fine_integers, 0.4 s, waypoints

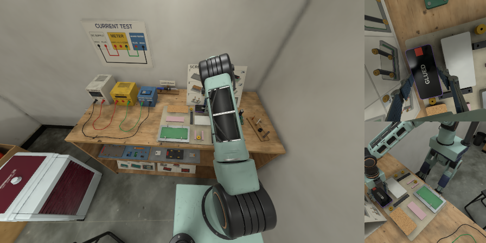R 659 -10 49, 1 0 -100, -100 1 -1, 74. Base. Camera -3 138 690, 63 3 -78, 4 -100 0
65942,-1043,4893,-22009,22324,-42,7403,0,0,0

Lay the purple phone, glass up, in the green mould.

61261,3574,9456,-22021,22322,-41,6406,-8,-27,0
